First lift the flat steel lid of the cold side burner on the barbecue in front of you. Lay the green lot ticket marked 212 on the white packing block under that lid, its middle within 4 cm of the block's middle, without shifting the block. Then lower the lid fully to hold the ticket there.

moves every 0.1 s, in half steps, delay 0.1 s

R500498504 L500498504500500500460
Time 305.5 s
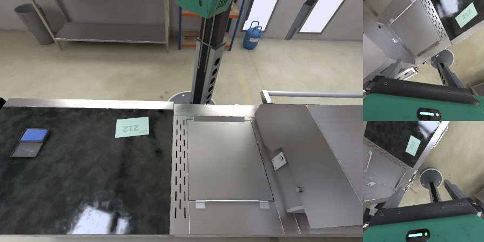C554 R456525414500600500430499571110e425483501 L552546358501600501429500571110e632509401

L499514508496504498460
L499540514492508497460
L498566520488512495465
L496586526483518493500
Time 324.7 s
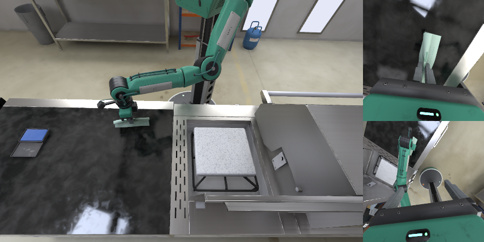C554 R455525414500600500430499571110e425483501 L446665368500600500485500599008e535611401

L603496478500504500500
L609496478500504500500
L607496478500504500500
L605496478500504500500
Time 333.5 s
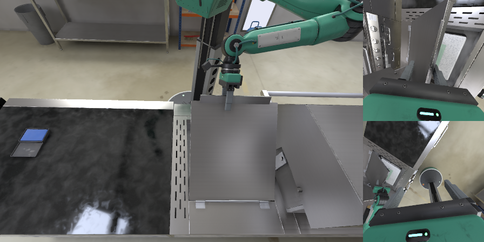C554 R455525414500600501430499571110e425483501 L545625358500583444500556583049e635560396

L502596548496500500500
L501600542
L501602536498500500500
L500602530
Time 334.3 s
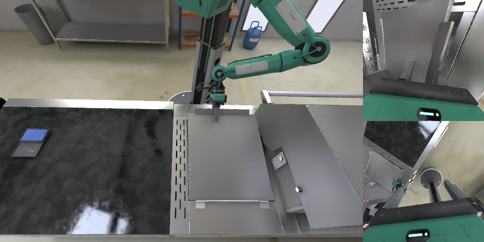C554 R456525413500600501430499571110e425483501 L545666374500579439500561579049e632594410

L500510528486500501500
L500500524488500501500
L502500520
L501500512
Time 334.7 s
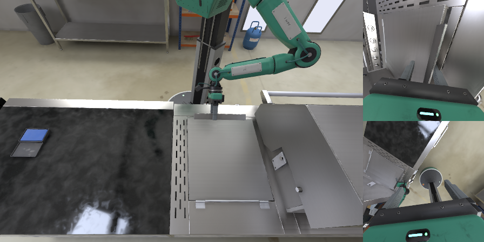C554 R455525414500600500430499571110e425483501 L545669379500573432500568573049e632598414

L499500510
L499500510
L501500510
L501498510
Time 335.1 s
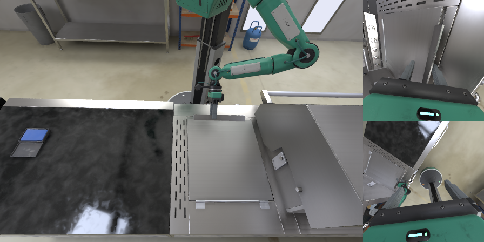C554 R455525413500600501430499571110e425483501 L545669380500573432499568573048e632599414

L501498510
L501500510
L501500512
L499500512
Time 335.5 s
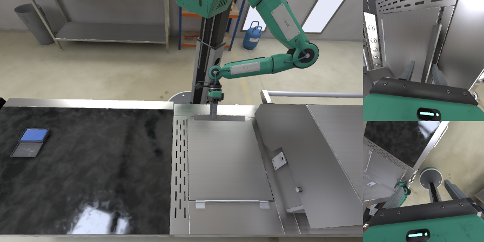C554 R455525414500600501430499571110e425483501 L545670382500573432499568573048e632599415

L501498510
L500498506
hold
L500498502
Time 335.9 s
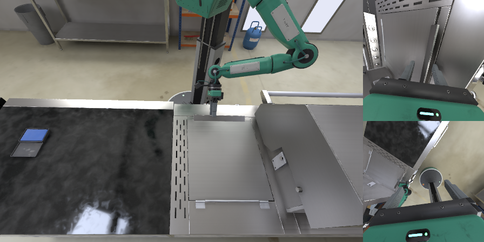C554 R455525414500600501430499571110e425483501 L545670384500573432499568573048e632600416

L500496504
L501486512
L500474520
L493452517504500500500
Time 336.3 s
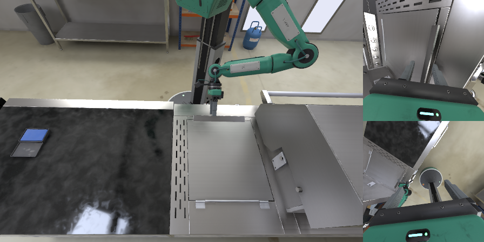C554 R455525413500600501430499571110e425483501 L545667385500573432499568573048e633599415

L486434505510500499500e498472468
L481422493514500499500
L479420488516500501500
L479418486516500501500
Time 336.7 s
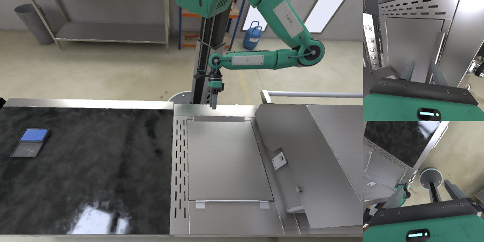C554 R455525414500600501430499571110e425483501 L542654385500579438500562579048e632594410

L481422487516500499500
L483432489514500499500
L487448493510500501500
L494472496
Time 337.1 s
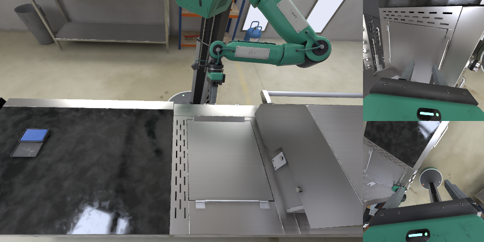C554 R455525413500600501430499571110e425483501 L538638382500585448500552585048e630588403

L498490500
hold
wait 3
L500500504
hold
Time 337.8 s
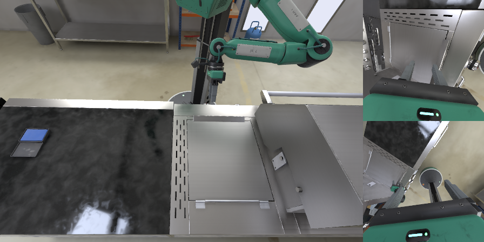C554 R455525414500600501430499571110e425483501 L537637381500586448500552586048e630586402

hold
hold
hold
hold
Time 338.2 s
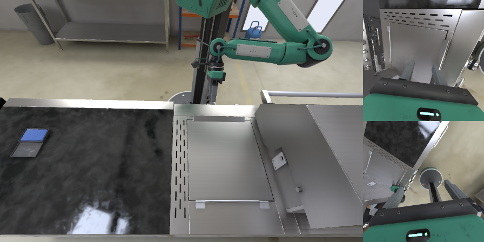C554 R455525413500600501430499571110e425483501 L537637381500586448500552586048e630586402

hold
hold
hold
hold
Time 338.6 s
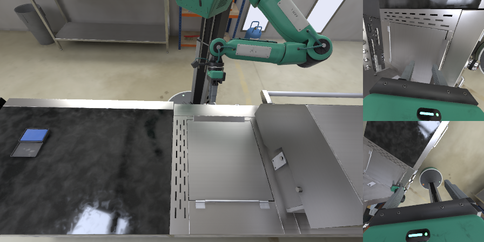C554 R455525413500600501430499571110e425483501 L537637381500586448500552586048e630586402

done
